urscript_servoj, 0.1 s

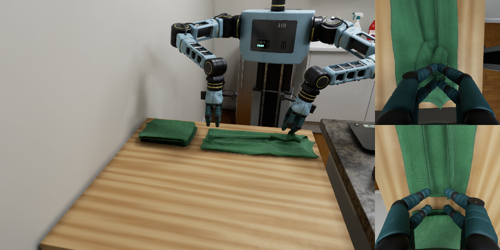R joints 88 35 -103 91 -95 73 -134, 512 -139 934, 6 1 -100, 98 20 6, 23, tips 19 -20 131, 19 20 131, -19 20 131, -19 -20 131. L joints 62 55 -79 111 -98 69 -116, 431 145 920, 1 -31 -95, -98 -19 5, 0, tips 19 5 131, 19 -5 132, -19 -7 130, -19 7 130. Torso joints 762. Base. Camera 1530 210 1425, -82 -38 -43, -41 91 -2
servoj([1.5288, 0.6147, -1.8029, 1.5904, -1.6620, 1.2685, -2.3456]) # right
rq_move(201) # right
set_thumb([0.019, -0.020, 0.131]) # right
set_index([0.019, 0.020, 0.131]) # right
set_middle([-0.019, 0.020, 0.131]) # right
set_ring([-0.019, -0.020, 0.131]) # right
servoj([1.0838, 0.9635, -1.3802, 1.9310, -1.7178, 1.2051, -2.0303]) # left
rq_move(255) # left
set_thumb([0.019, 0.005, 0.131]) # left
set_index([0.019, -0.005, 0.132]) # left
set_middle([-0.019, -0.007, 0.130]) # left
set_ring([-0.019, 0.007, 0.130]) # left
set_torso([0.762])
set_base([0.000, 0.000, 0.0000])

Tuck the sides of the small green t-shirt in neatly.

servoj([1.1032, 0.9517, -1.3667, 1.9009, -1.6927, 1.2271, -2.0511]) # left
set_thumb([0.019, -0.015, 0.119]) # left
set_index([0.019, 0.025, 0.111]) # left
set_middle([-0.019, 0.018, 0.114]) # left
set_ring([-0.019, -0.019, 0.114]) # left
set_base([0.000, 0.000, 0.0001])
